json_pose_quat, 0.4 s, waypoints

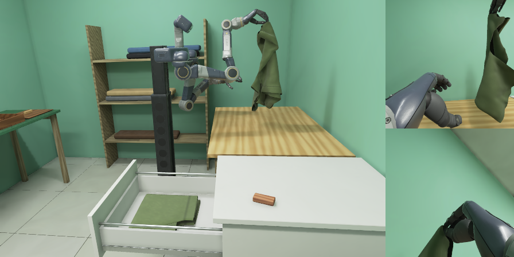R 587 -63 881, 92 -4 -40, 40 -1 92, 0, tips 15 38 125, 20 52 126, 3 51 126, -12 47 122, -28 49 109. L 421 222 463, 62 -60 -51, -73 -22 -65, 73, tips 15 -3 124, 21 -91 126, 4 -91 126, -12 -92 122, -27 -90 109. Base. Camera 350 -1801 747, -13 94 -30, 99 12 -4
{"right": {"position": [0.587, -0.063, 0.881], "rotation": [0.396, 0.601, 0.583, 0.377], "gripper": 0.000, "thumb": [0.015, 0.038, 0.125], "index": [0.020, 0.052, 0.126], "middle": [0.003, 0.051, 0.126], "ring": [-0.012, 0.047, 0.122], "little": [-0.028, 0.049, 0.109]}, "left": {"position": [0.421, 0.222, 0.463], "rotation": [0.020, -0.601, 0.626, -0.496], "gripper": 0.073, "thumb": [0.015, -0.003, 0.124], "index": [0.021, -0.091, 0.126], "middle": [0.004, -0.091, 0.126], "ring": [-0.012, -0.092, 0.122], "little": [-0.027, -0.090, 0.109]}, "base": [0.000, 0.000, 0.000]}

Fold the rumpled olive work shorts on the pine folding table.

{"right": {"position": [0.596, -0.051, 0.890], "rotation": [0.416, 0.632, 0.548, 0.357], "thumb": [0.019, 0.072, 0.108], "index": [0.019, 0.033, 0.117], "middle": [0.005, 0.040, 0.120]}, "left": {"position": [0.431, 0.208, 0.451], "rotation": [-0.023, -0.647, 0.563, -0.513], "little": [-0.028, -0.093, 0.108]}}
